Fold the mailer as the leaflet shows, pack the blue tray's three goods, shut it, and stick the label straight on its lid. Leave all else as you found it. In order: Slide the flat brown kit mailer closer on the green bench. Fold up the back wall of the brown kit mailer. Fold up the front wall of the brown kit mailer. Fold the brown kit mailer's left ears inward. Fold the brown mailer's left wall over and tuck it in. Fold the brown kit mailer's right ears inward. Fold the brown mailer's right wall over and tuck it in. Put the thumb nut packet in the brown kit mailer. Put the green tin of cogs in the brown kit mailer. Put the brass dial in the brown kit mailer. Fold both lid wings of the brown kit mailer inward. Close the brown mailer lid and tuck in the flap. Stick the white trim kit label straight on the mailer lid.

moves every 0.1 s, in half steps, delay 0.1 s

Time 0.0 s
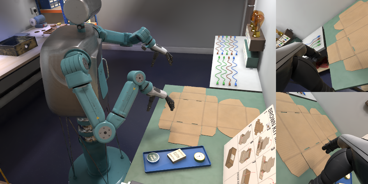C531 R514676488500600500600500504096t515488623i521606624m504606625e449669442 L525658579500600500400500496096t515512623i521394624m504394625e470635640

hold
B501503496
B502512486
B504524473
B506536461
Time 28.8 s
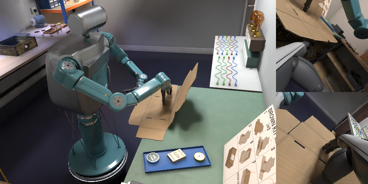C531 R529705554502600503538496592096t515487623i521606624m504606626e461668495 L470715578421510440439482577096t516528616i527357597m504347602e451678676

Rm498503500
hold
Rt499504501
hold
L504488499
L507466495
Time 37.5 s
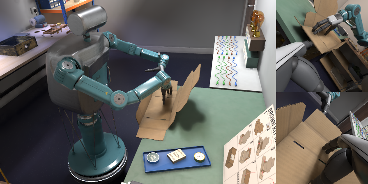C531 R530704554501600500538499592096t515488623i521606624m504605625e462665496 L509697615414515450448473581096t516528616i524357597m504346602e472666676

Rm500499501 L508444464510504500500i507498498
L506452454510506500500i509499498
L502462447510506500500i509500498
Rm500499501 L500474447510506500500i507496492
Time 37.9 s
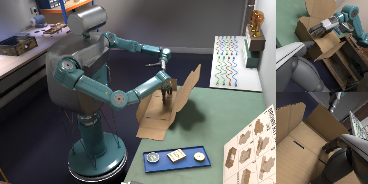C531 R530704554501600500538499592096t515488623i521606624m504605625e462665496 L510686607413518455451465580096t516528616i530356596m504346602e475661677

L499486449508504500500i502494492
Rm500500501 L496496458506504499500i495494492
L496500466506504499500i493499499m502500499
L498502480i495504506m504500498
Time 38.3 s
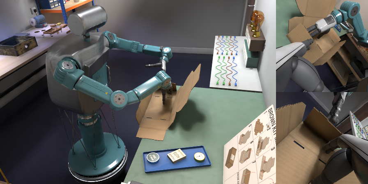C531 R530704554501600500538499592096t515488623i521606624m504606625e462665496 L509683598411521459454460579096t516528616i530351589m503347602e479662674

Rm499500501 Li498505507m505500498
L500502500i499504505m505499499
hold
Lm500503505
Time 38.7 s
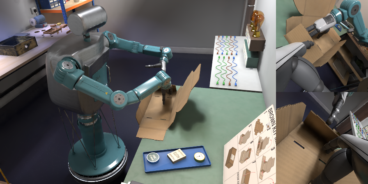C531 R530704554501600500538499592096t515488623i521606624m504606625e462665496 L509683596411522459454459579096t516528616i527356597m507346600e480662673

Rm500501501 Lm497504506
Lm494505506
L503494506502502502500m492504504
L508476521511500502500m493501501
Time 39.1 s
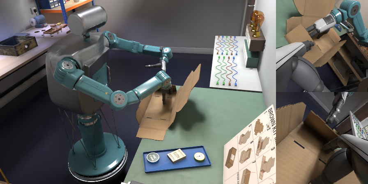C531 R530704554501600500538499592096t515488623i521606624m504606625e462665496 L509683596411522459454460579096t516528616i527357597m504349606e480662673

R493508487491504508500 L511464528514500501500m496497496
R486488468491508508500 L512464520512500500500m502494491
R480472461491516508500 L514468510510498500500m509493492
R479468473494526509500 L511468506512498500500m514493491
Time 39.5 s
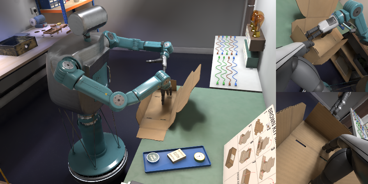C531 R528703550499600497542503591096t515488623i521606624m504608626e461665493 L511676601411525461453453575096t516528616i527357597m500348604e481657675

R477474488494534509500 L513468506512500500500m514494491
R478480492496536509500m500499499 L520468498513500502500m501498497
R480482490496536511500 L525468491514498501500m494502503
R480482490496536511500 L526466487516498501500m492505506
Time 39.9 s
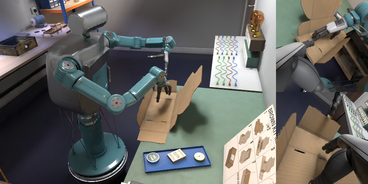C531 R523697547491599495563509577096t515488623i521606624m504606626e459666488 L515669601412528463453445569096t516528616i527357597m511342596e484654674

R478482492496536509500 L528470485516498501500m496504505
R478482490496536509500 L533482480514498499500
R480482490496536509500 L536492473512498500500
R480484490496536509500 L537500469512500500500
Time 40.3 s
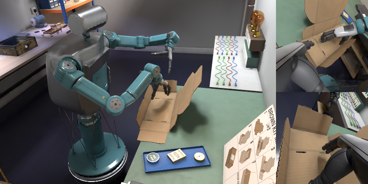C531 R518693545483598496580516558096t515488623i521606624m504606625e458667486 L521664597412532465452438562096t516528616i527357597m505346602e491651668

R478488490496536509500e501496494 L539504468512500500500
R478490490496536509500e504488487 L539504468510498500500
R479490488496536509500e507480482 L539504468510498498500
R477492488496536509500e507478482 L539504468510498498500
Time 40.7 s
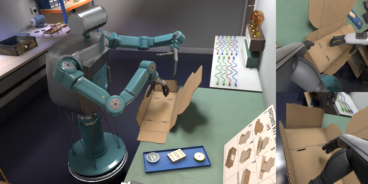C531 R513690543476597498591523534096t516488623i521606624m504606625e458666485 L530665591412535467452433556096t516528616i527357597m505346602e499650657

R477492488496536509500e507476484 L539506468510498500500
R478492490496536511500e508476486 L535512471510498500500
R477490488496536511500e510476486 L532520474508500499500
R477490488496536509500e508476488 L527528479
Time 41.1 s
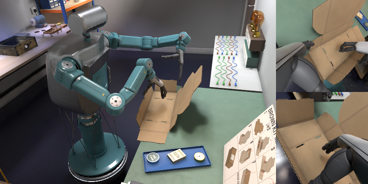C531 R508688540470595502595530508096t516488623i521606624m504606625e460661481 L537667584413537469451429551096t516528616i527357597m505346602e505647646

R477492488496536509500e508474488 L523534481504500499500
R478492490496536509500e508472490 L519538482
R480506490498532509500e506478487 L513540483
R486536492499522506500e497490484 L504538487
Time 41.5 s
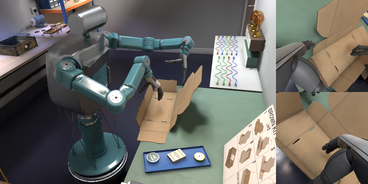C531 R503687538465593508592536482096t516488623i521606624m504606625e462656479 L542674580413538470452428549096t516528616i527357597m505346602e507646638

R493556497499510504500e492506489 L497538493
R498554498 L493536493
R500544500 L493530493
R500538500 L497516494
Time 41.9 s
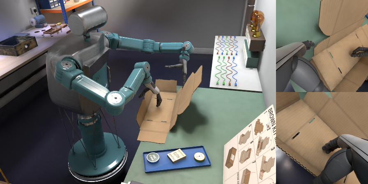C531 R502697538463592510589538475096t515488623i521606624m504606625e460656477 L541682578413538470451428549096t516528616i527357597m505346602e507649636

R500528500
R496520501500500500500
R496518501m501503501
Rt500502501m501504501
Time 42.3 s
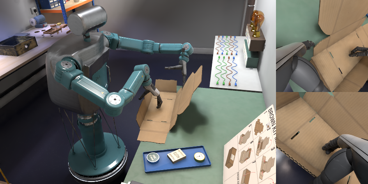C531 R502699537466594510590535475096t515486622i521606624m503603624e459658477 L541683578413538470451428549096t516528616i527357597m505346602e506650636

Rt500503501m501505501
Rt500504501m501506501 L500500500
R493516497501490506500t500505502m501507501 L481500495500498500500
R492516491501478508500 L457500490500496500500
R492518489501470508500m501508501 L444502486500496500500e477524553
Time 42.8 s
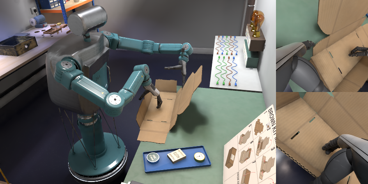C531 R502699537467594508591534478096t515488623i521606624m504603625e459658475 L538683577413539469451428549096t516528616i527356597m505346602e504653641

R492518487501468508500m501509501 L444502482
R490518488501468508500m501510500 L440502475500498502500i500501501
R492518487501470508500t499500500m502511499 L441500468i501502502
R492518487502470510500t500498500 L447500455i502503503
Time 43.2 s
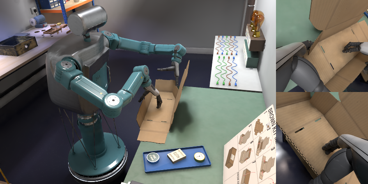C531 R501699535466594501594534496096t515490624i521606624m504603626e458657473 L527683574414539467449428547096t516528616i526355596m505346602e501656648

R493518487502470510500m501512499 L459502443i503503504
R493518487502468510500m502512499 L477502441i503503503
R495518487500468508500 L494500454i503502503
R495520487500468508500m502512498 L504496497i503500500
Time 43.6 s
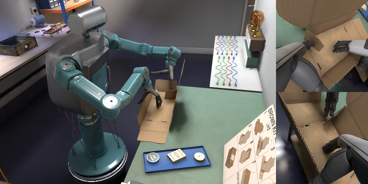C531 R501699532467594494593534516096t516487623i521606624m504604626e456656469 L518683563414539467449428547096t516528616i527358599m505346602e500659646

R495520487500470510500t499501500 L506492544i501497497
R496518491500480510500t498501500m501512498 L516482564i498494492
Rm501512498 L522470561i495494492
L505458550i498496494
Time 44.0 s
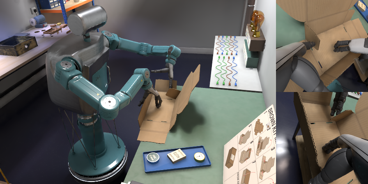C531 R501699530469594487588534533096t516487623i521606624m504605625e455655467 L519681569414539467449428547096t516528616i528357597m505346602e499658649

L477450543i500499498
L450450540i502499499e478478559
Rm501513498 L434454539e471478564
L422470539i501499499e462482568
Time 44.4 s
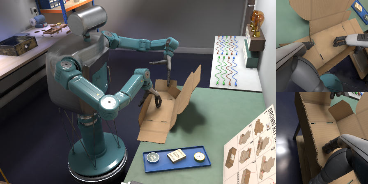C531 R501699529469594488588534533096t515488623i521606624m504606625e455655467 L513669580414539467449428547096t516528616i527355596m505346602e495652662

Rt500501500 L416486540i500501501
Rt500500499 L412496541
Rt500499499 L414500539i500502501
Rt499498499m501513498 L427532524
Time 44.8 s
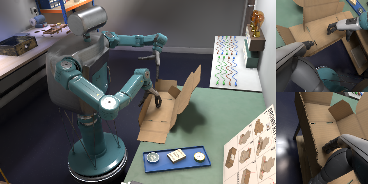C531 R501699529469594488588534533096t515487622i521606624m504606625e455655467 L497666587414539467449428547096t516528616i527356596m505346602e487649674

Rt499498499m501513498 L448566504
Rt500498499m501513498 L477580488
Rt500498499 L501574482
L527548479
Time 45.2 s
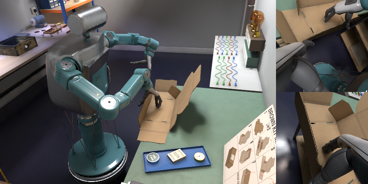C531 R501699529469594488588534533096t514485621i521606624m504606625e455655467 L485677589414539467450428548096t516528616i527357597m505346602e479649681

L547520479
Rm501514498 L557504477
Rt500501501 L556500473
Rt500503502 L550500462i499501503
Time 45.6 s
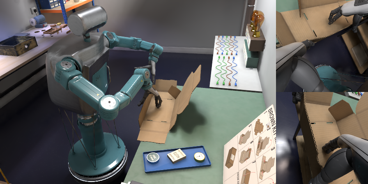C531 R501699529469594488588534533096t515483620i521606624m504606625e455655467 L493683585414538467450428548096t516528616i527357597m505346602e483655674

Rt501504503 L543500447i499503505
L531502435i501501502
L515502430i503497496
L497500440i505494493
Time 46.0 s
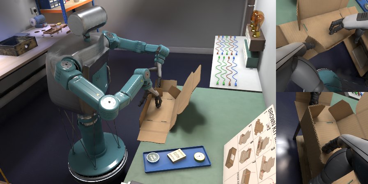C531 R501699529469594488588534533096t515488623i521606624m504606625e455655467 L501683573413538468450427547096t516528616i525360602m505346602e493661659

L486500458i506494492
L498496498i505494492
Rm501515497 L517492537i503495492
L521484559i499495492
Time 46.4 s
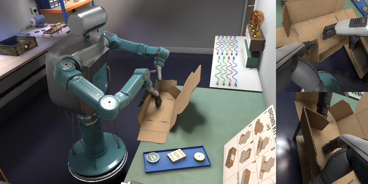C531 R501699529469594488588534533096t516488623i521606624m504606625e455655467 L500682566414539467450428547096t516528616i530355595m505346602e494662657

Rt499500500 L511474561i496495491e484470546
L494460556i497498497
Rm500515497 L481446550i499501502
L468436547i500503504
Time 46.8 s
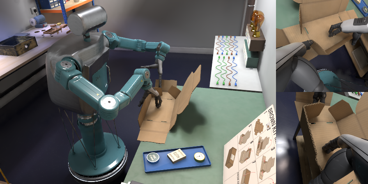C531 R501699529469594488588534533096t515488623i521606624m504606625e455655467 L502676579414539467449428547096t516528616i527351590m505346602e491656666

L463434541i500503503
L475456527i500503504
L492484510
hold
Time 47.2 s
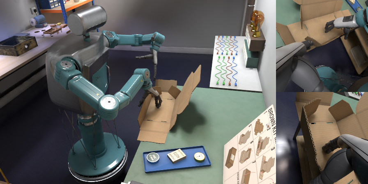C531 R501699529469594488588534533096t515488623i521606624m504606625e455655467 L495664587414539467449428547096t516528616i527355596m505346602e486648675

hold
Rm501515497
hold
L504502499i500500499
hold
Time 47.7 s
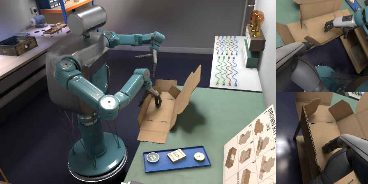C531 R501699529469594488588534533096t515488623i521606624m504606625e455655467 L495664587414539467450428548096t516528616i527357597m505346602e487649674

L504502499i500500499
hold
hold
R497520496498492509500t501500500 L503512514492504487500t499482507i498512512m499517514
R499520494498488509500 L501522528485510474500t499477508i494553529m499555523
